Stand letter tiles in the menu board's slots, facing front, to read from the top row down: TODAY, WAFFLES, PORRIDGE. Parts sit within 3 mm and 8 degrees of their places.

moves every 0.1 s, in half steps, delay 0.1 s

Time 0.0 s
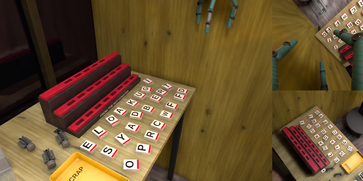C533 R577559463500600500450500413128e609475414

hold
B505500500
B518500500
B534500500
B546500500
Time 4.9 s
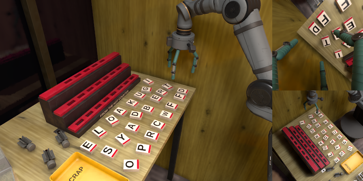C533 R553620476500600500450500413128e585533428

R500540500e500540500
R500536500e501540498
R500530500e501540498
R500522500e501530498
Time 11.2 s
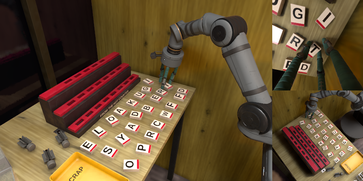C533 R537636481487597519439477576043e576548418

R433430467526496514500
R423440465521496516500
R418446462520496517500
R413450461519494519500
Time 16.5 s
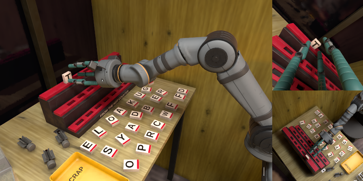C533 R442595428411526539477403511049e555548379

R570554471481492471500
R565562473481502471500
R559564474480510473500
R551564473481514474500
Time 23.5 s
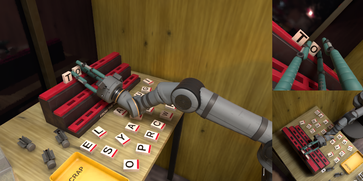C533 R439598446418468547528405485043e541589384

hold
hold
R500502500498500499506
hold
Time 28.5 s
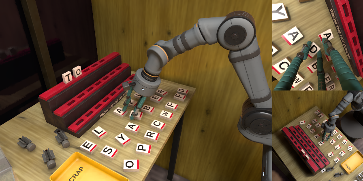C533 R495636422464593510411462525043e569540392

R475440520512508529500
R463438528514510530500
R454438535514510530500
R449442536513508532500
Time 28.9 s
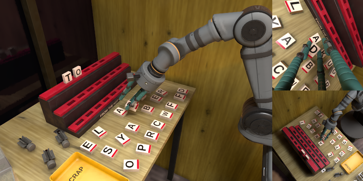C533 R490624426446581521423442525043e577536387

R446444539515508533500
R447446542516508531500
R445450538514508530500
R444452540515508533500
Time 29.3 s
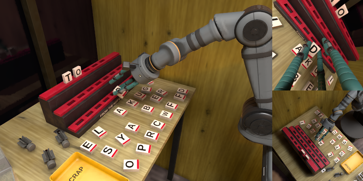C533 R480612434432566531438425523043e577536388

R443450542515508533500
R443454542515506533500
R440456542515506533500
R439460544515504533500
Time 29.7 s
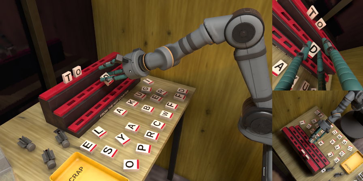C533 R466600444420541543462409516043e571539391

R436462545515504533500
R437468543516502534500
R444478540516502534500
R454492535516500531500
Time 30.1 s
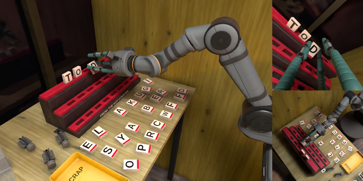C533 R452592454414516549486401506043e560547398

R463504524516500531500
R480510513513500527500
R491512504511498519500
R497506501
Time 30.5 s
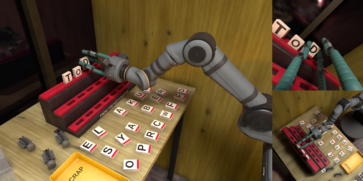C533 R444592460414491549508400495043e549560404

R500504500502500504500
hold
hold
hold
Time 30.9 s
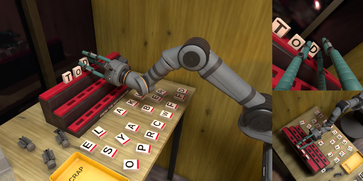C533 R444593460414485549513401492043e547563405

R500506500498500499500
R502512501497500501500
R502514501497500501500
R502516501
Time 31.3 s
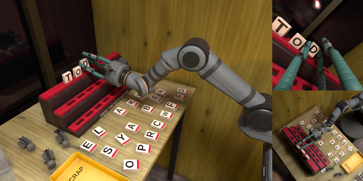C533 R445594460414485549513401493043e546564405

R507516497
R510514495
R508508495
hold
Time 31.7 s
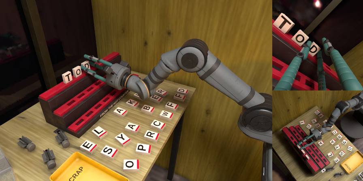C533 R446597459414485549513401494043e546565406

hold
R501504498498500499506
hold
hold
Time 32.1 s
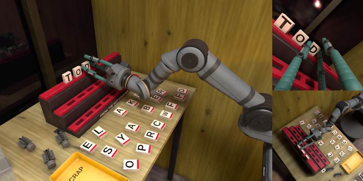C533 R446597459414485549513401494045e546565406

hold
R503496499499500497500
R514490493494500487500
R529484485488498478500
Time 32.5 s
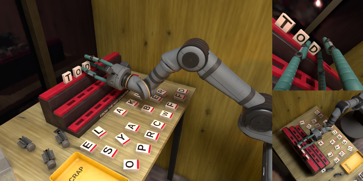C533 R447598459414488549511401495049e546564405

R536480478486494474500
R536484478485492471500
R542500472483490470500
R549516460483490470500
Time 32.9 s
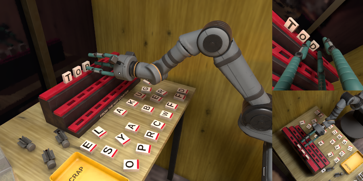C533 R454594454411511545491401506049e558549401

R550530456482490472500e552462478
R545540455482490472500
R540548459481494471500
R539552461481496471500
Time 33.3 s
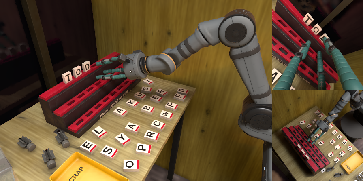C533 R465601444413535536469406517049e571540397

R538556460481498471500
R536558462482500469500
R534560462483502470500
R530560464485506471500
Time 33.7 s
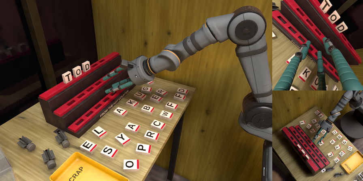C533 R474613435424558529450419529049e575538396

R526560467487508468500
R520558472490508467500
R514550483490510467500
R508540491492512469500
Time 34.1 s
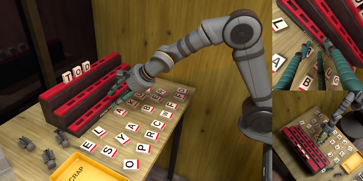C533 R479626429441576526434436540049e571539391

R505526496496510473500
R501516498499508480500
hold
hold
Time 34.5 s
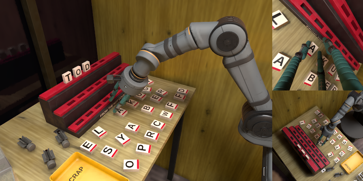C533 R479631428457586527427450546049e562543389

R501500498500500500500
hold
hold
R500514500500500500504
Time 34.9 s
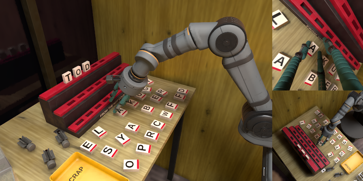C533 R479631428458586527427450547049e561544388

R500526500
R500524500
R500516500
hold
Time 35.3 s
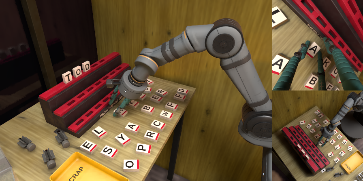C533 R479636428458587527427450547053e560545389

hold
hold
R500500500500500500488
hold
hold
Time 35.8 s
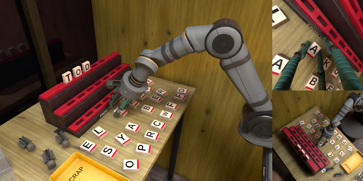C533 R479636428458586527427450547052e559545389

hold
hold
hold
R502494501501498506500
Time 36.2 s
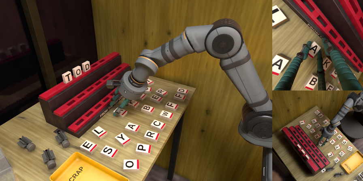C533 R479636428458586527427450547043e559545389

R502480501504496517500
R500460507507496526500
R494440513508494531500
R488432523511492535500
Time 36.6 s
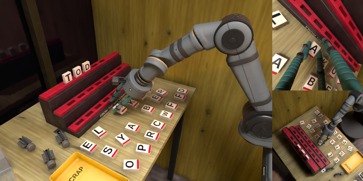C533 R479630429445578529434438542043e565541388

R481430538513492535500
R474432545515494533500
R468434551516496534500
R466438554517496532500
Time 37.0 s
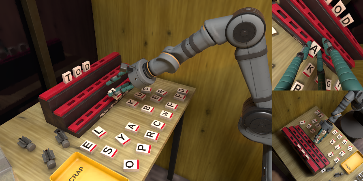C533 R475616436427561532449421533043e573538390

R464442556519498533500
R462444559521502535500e473518516
R462448559522504533500e465526518
R461452558523504531500
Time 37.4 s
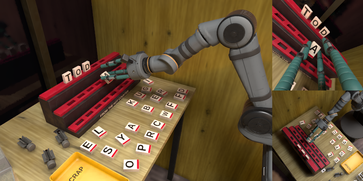C533 R467602450414532539473405518043e570540395

R461454565522506533500
R459462564522506533500
R457470560520506532500
R461484553519506533500
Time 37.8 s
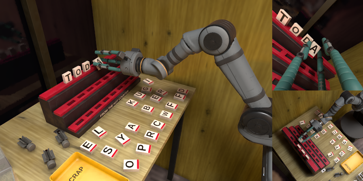C533 R458593464411504545497400503043e561549403

R470502543521506535500
R480514528518506531500
R488516511514504523500
R494508501509502515500
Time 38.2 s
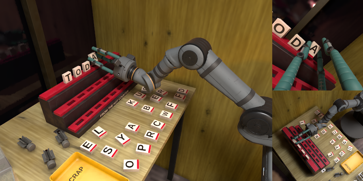C533 R452593472415478548519403489043e549566412

hold
hold
R501502498500500500500
hold
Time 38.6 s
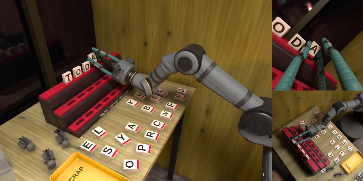C533 R452593472417472548524404486043e546571413

hold
hold
R502506501499500502500
R501512503497500501500
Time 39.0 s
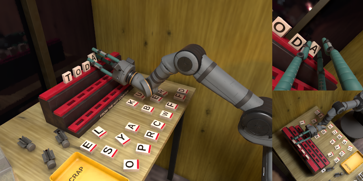C533 R452594472417472548524404486043e546572413

R501514503497500501500
R503512499
R504512498
R507510497
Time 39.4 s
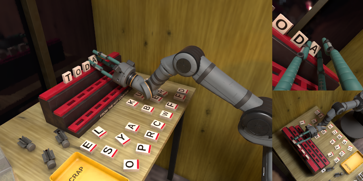C533 R452597472417472548525404488043e546573413

R508510495
R508508495
hold
R503504499
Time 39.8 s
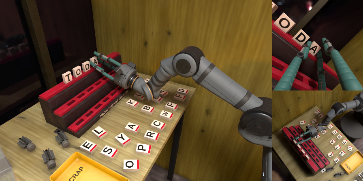C533 R454598471417472548525404487043e545574413

hold
hold
hold
R500504500498500499507
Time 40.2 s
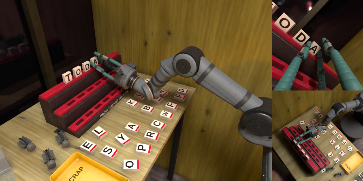C533 R454598471417472548525404487043e545574413

hold
hold
hold
R508494495497500493500
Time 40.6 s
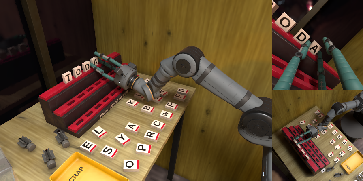C533 R454599471417472548525404488051e545574413

R522486488492500483500
R533478478486496474500
R533478474484492469500
R534488462484490469500
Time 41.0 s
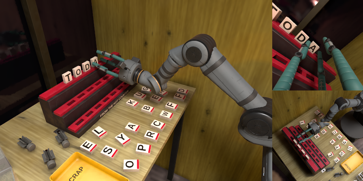C533 R459596468413488548511401496050e551562410

R533502441483488468500
R532510423481490467500
R531518418480492468500
R529526414479492470500
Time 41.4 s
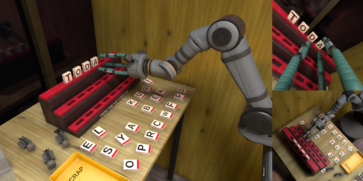C533 R466596454410516541487401509050e566545401

R526530415477494469500
R523532415476496470500
R523534412476500470500
R522536414477502469500
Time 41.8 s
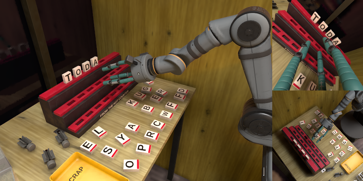C533 R472603435415542533465410525050e575537389

R519536415477504469500
R520538420476508470500
R519540422478510472500
R519542422479510470500
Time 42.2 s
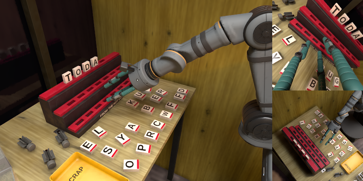C533 R476610419427562528450423539050e578535380

R520544425482512469500e474506467
R518544431484514469500
R518544435483514468500
R514544440484514469500
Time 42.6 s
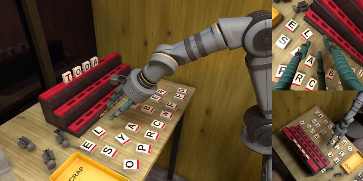C533 R481620401448582523438445556050e573536372

R512542451484514469500
R509538463485514467500
R505534477488514466500
R503528488489512472500
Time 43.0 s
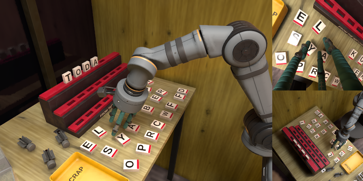C533 R483629391473595517434468568050e561541369

R503520492491510477500
R501510498494508484500
hold
hold
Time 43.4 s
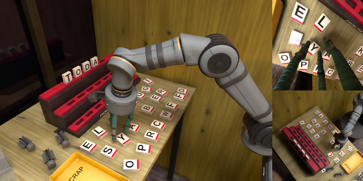C533 R483633390489599513435483574050e550550371

hold
hold
R502504501500496500503
R503510502500494500500
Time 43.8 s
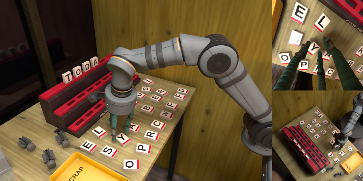C533 R483633390488598513434483573050e549550371

R503514502
R501518503
R500518500
R500514500
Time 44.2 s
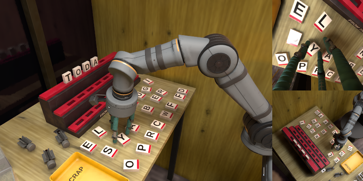C533 R484636390488598513433483572053e550550372

R500506500
R500502500
hold
hold
R500500500500500500487
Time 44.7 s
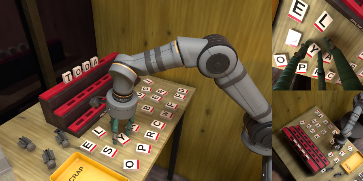C533 R484637390488598513433483572053e549550372

hold
hold
hold
R500496500501500503500
